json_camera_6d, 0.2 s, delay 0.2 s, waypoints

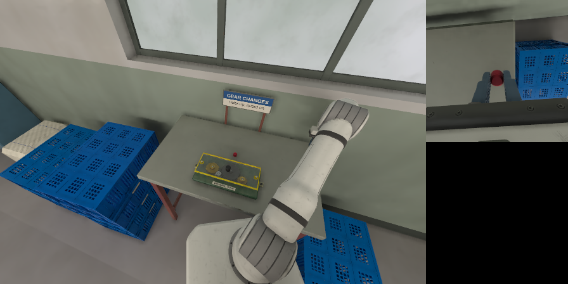R 586 19 916, 0 67 74, 95 23 -21, 21. Base. Camera 753, 0 -67 -74
{"arm": {"position": [0.586, 0.019, 0.916], "rotation": [0.316, -0.701, 0.639, 0.949, 0.234, -0.213], "gripper": 0.021}, "base": [0.000, 0.000, 0.000]}

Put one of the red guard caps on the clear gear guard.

{"arm": {"position": [0.512, 0.022, 0.859], "rotation": [0.315, -0.702, 0.638, 0.949, 0.231, -0.214], "gripper": 0.000}, "base": [0.000, 0.000, 0.000]}
